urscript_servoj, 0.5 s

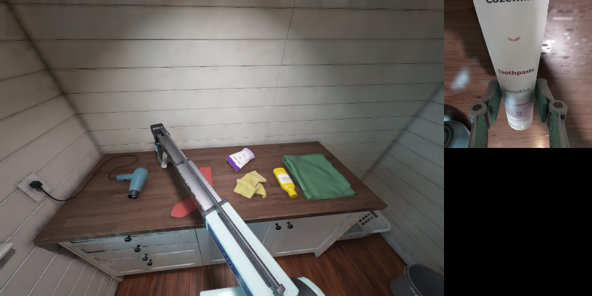R joints -30 92 243 270 5 -102 -153, 852 478 38, -19 -1 -98, 6 -100 0, 41. Torso joints 640. Base. Head -6 37. Camera 42 161 734, 79 -8 -60, -10 -99 0
servoj([-0.5172, 1.6143, 0.243, 0.270, 0.0865, -1.7847, -2.6701])
rq_move(147)
set_torso([0.640])
set_base([0.000, 0.000, 0.0000])
set_head([-0.1019, 0.6475])

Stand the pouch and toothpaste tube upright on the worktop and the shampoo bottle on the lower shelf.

servoj([-0.5696, 1.6414, 0.200, 0.226, -0.0991, -1.4786, -2.6093])
rq_move(173)
set_head([-0.1042, 0.6475])
